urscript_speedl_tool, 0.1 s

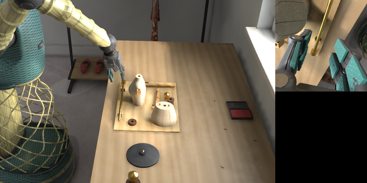R -93 1056 1602, 16 95 25, -99 16 3, 45. Base. Camera 1220, 1 58 81, 100 -1 0

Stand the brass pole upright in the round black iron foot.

speedl(in_tool([-0.010, -0.004, 0.108, 0.00, 0.00, 0.00]), a=5)
rq_move(197)
set_base([0.000, 0.000, 0.00])
